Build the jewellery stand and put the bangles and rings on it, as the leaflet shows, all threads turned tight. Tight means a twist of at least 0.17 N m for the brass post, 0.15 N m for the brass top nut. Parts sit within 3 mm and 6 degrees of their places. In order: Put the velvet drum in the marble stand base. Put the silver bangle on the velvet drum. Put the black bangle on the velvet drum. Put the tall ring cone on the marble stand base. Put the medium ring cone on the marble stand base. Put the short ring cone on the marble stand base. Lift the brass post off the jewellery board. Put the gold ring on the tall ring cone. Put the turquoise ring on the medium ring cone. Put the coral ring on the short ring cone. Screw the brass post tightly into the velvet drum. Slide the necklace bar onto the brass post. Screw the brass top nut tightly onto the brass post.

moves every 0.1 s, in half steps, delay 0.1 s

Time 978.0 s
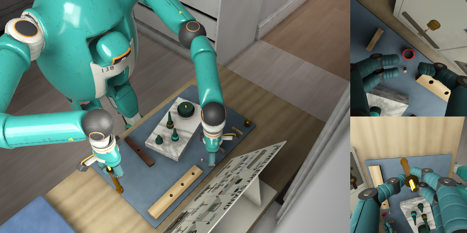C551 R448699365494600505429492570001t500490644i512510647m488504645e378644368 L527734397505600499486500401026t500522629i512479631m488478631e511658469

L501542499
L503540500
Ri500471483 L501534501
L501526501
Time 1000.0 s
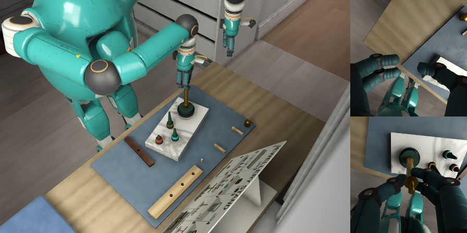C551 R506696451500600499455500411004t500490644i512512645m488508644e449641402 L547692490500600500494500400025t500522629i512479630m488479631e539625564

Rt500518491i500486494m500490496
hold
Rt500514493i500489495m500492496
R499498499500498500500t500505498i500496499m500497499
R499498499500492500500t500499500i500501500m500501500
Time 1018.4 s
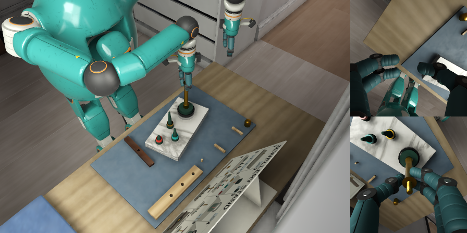C551 R506697449500600500494500600005t500487645i512510647m488509647e449641402 L547692490500600500494500400025t500522629i512479630m488479631e539625564

R497500500500598500500t500523488i500483492m500485492
R497498503501600499500
R497498503501600499500t500521489
R497498503500600500500t500523487i500482491m500483491e500496500
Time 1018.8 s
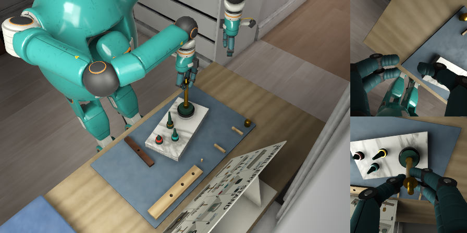C551 R505697449500600500563500578003t500489645i512509646m488509646e449641401 L547692490500600500494500400025t500522629i512479630m488479631e539625564

R498498504501600501500t500525485i500480490m500481490
R498498504500600500500t500521489i500483492m500484492
R498498504500596500500t500524487i500481491m500482491
R500498503500584500500t500526484i500479489m500480489e500496500
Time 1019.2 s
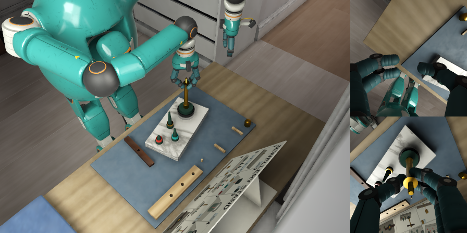C551 R505697450500600500599500514003t500489645i512509646m488509646e449641401 L547692490500600500494500400025t500522629i512479630m488479631e539625564

R500498503501572499500t500529482i500476487m500478487
R500498503501560499500t500527484i500478489m500479489
R500498503500548500500t500521489i500483492m500484492
R500498503500540500500
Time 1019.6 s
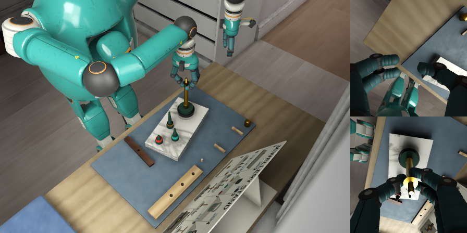C551 R505697450501600500592499460003t500489645i512509646m488509646e449641401 L547691490500600500494500400025t500522629i512479630m488479631e539625564

R499498501500534500500
R499498501501532501500t500523487i500481491m500482491
R499498501501532501500t500526485i500479489m500479489
R499498501500532500500t500529482i500476487m500477487
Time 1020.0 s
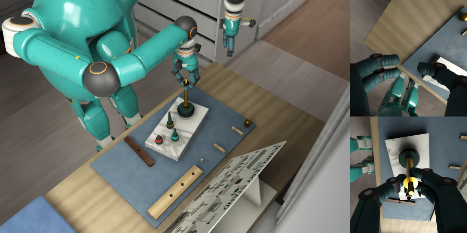C551 R505697450500600500578500438003t500489645i512509646m488509646e449642401 L547692490500600500494500400025t500522629i512479630m488479631e539625564

R499498501500532500500
R500498500500532500500t500528483e501492501
R500498500500532500500
R500498500500532500500t500526485i500478489m500479489
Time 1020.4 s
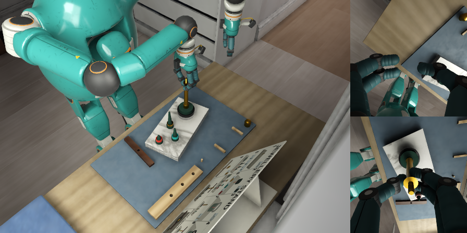C551 R505697450500600500564500423003t500490645i512509646m488509646e449641401 L547692490500600500494500400025t500522629i512479630m488479631e539625564

R500498500500532500500t500521489i500482492m500483492
R500498500500532500500t500520490i500483492m500484492
R499498501500532500500
R499498501500532500500t500521489m500485493
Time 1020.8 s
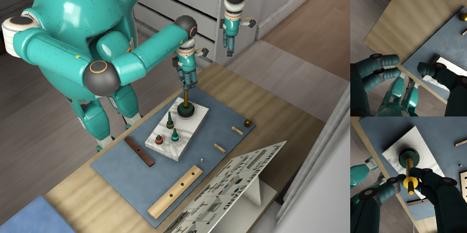C551 R505697450501600500543499410003t500489645i512509646m488509646e449641402 L547692490500600500494500400025t500522629i512479630m488479631e539625564

R500498500501532501500t500524486i500481490m500482491
R500498500501532501500t500527484i500478489m500480490
R500498500500532500500t500529481i500476487m500478488
R500498500500532500500t500529482
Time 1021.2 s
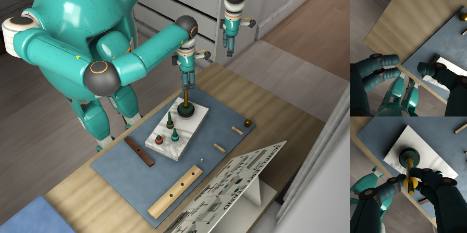C551 R505697450500600500517500401002t500490645i512509646m488508646e449641402 L547692490500600500494500400025t500522629i512479630m488479631e539625564

R500498500500532500500
R500498500500532500500
R500498500500532500500
R500498500500524500500
